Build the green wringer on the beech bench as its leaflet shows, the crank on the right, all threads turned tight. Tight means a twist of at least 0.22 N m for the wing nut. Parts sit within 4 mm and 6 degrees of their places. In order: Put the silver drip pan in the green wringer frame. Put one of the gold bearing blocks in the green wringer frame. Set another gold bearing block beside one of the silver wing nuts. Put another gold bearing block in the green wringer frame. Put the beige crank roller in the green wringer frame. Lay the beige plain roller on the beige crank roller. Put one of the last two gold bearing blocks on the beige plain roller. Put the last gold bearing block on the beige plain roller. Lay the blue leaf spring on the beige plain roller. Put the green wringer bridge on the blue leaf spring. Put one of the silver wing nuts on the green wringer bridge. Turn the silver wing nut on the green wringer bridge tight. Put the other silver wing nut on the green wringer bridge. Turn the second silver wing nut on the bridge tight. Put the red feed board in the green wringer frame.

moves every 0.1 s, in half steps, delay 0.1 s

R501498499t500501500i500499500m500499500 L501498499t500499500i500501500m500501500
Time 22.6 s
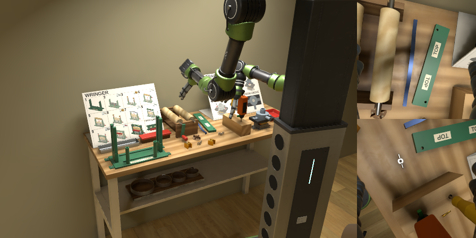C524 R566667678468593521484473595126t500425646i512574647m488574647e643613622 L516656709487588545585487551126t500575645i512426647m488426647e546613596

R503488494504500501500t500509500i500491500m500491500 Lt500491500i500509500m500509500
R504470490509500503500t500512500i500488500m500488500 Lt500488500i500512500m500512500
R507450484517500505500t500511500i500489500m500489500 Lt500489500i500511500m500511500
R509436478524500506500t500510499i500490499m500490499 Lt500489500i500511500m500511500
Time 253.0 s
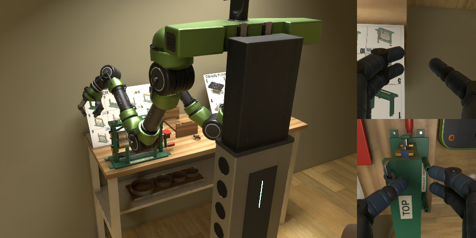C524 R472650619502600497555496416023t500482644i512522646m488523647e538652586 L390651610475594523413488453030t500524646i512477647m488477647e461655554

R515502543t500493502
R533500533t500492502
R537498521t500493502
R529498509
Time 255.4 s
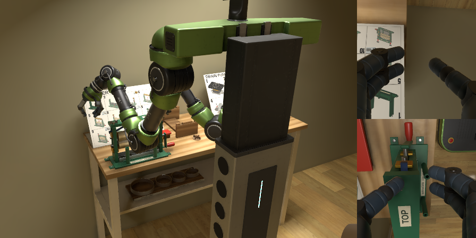C524 R479650621502600496554496416029t500476646i512522646m488523647e543655586 L390651611475594523413488453030t500524646i512477647m488477647e461655554

R506500501
R496498488t500499500
R488498479t500498500
R482498478t500498500
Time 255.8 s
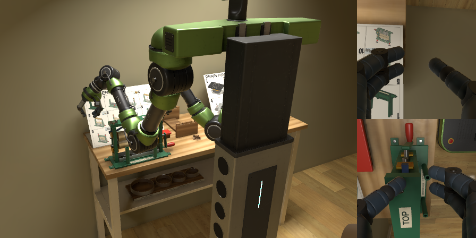C524 R479650621502600496555496416028t500478645i512522646m488523647e543655586 L390651611475594523413488453030t500524646i512477647m488477647e461655554

R481498479t500498500
R481498484
hold
R486498488
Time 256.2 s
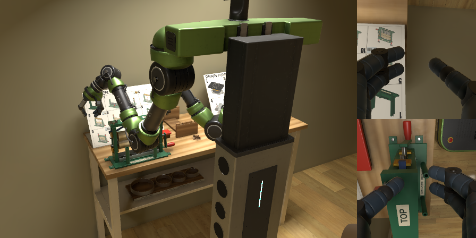C524 R478650620503600496554496416029t500476645i512522646m488523647e542655585 L391651611475594523413488453030t500524646i512477647m488477647e461655555

hold
hold
R499498496500498500500t500499501
R510496503500500500500
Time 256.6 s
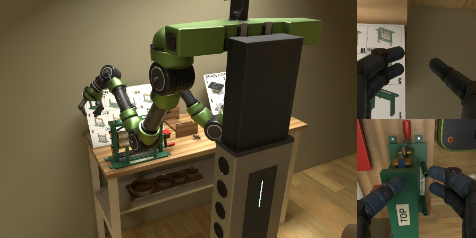C524 R478650619503600496553496415029t500476645i512522646m488523647e542655585 L391651611475594522413488453030t500524646i512477647m488477647e461655554

R511488505t500499501
R508478504
R506460501
R506446501502500503500t500496500i500504501m500504500
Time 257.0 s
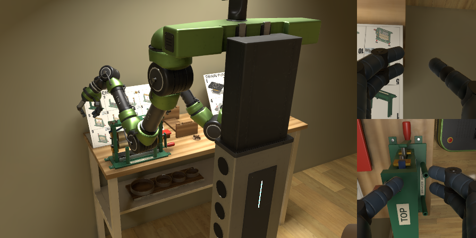C524 R478648620503600496553496415031t500475646i512522646m488523647e541654586 L389651610475594523413488453030t500524646i512477647m488477647e461655554

R505440507508500514500t500488499i500513500m500512500
R502444513514500527500t500485499i500517500m500516500
R500460524519500538500i500513500
R498474536520502542500
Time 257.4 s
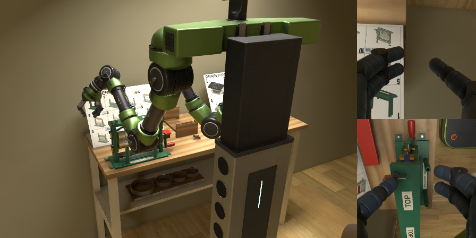C524 R478639622493600501553505415054t500463646i512535647m488535647e540653587 L390651611475594523413488453030t500524646i512477647m488477647e461655554

R497488544521502544500
R496492549519502545500
R492496559519500545500
R487498572515500543500
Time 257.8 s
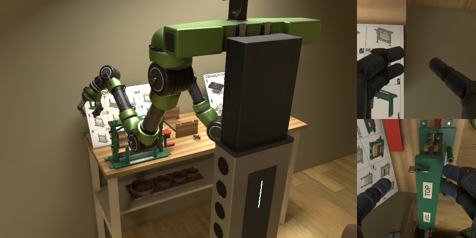C524 R477636629469594512548527417062t500460645i512539647m488539647e550659586 L390651611475594523413488453030t500524646i512477647m488477647e461655554

R483502590502500528500
R476506602490500510500
R476512598479500491500
R478518584474502477500
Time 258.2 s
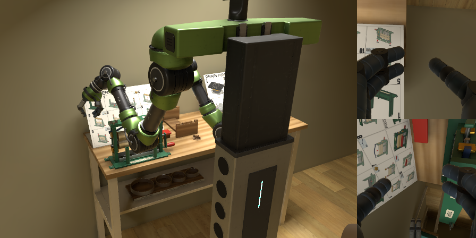C524 R473637644456589513544534417062t500460645i512539647m488539647e551657594 L390651611475594523413488453030t500524646i512477647m488477647e461655554

R483524566470502467500
R488534552470502465500
R491554546474502470500
R492578537480502475500
